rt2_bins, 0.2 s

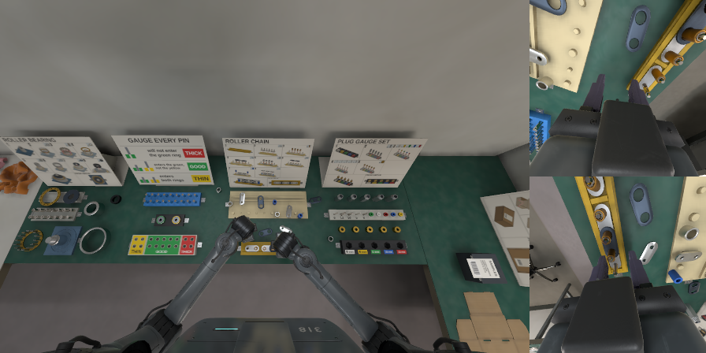R 217 -69 84, -1 1 -100, 100 -1 -1, 39. L 275 79 77, 0 0 -100, -96 -27 0, 45. Base. Head 0 69. Camera 216 0 950, 36 0 -93, 0 -100 0

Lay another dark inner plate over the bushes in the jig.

0 164 113 135 127 127 128 157 128 102 120 128 128 128 133 128 128 128 128 128
